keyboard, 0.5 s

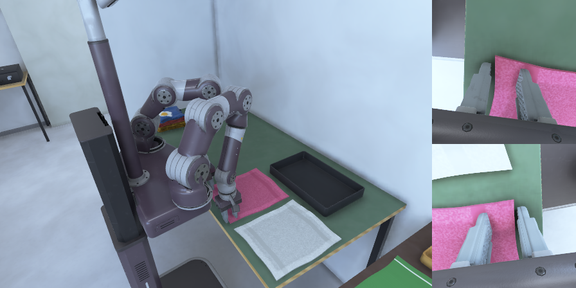R -4 835 798, 3 100 5, -87 5 -48, 34. L -101 835 978, 8 100 0, 87 -7 48, 34. Base. Camera 1629, -4 52 85, 100 7 0

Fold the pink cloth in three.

R> d7 f1 w4 e1 x7 L> d8 w4 x29
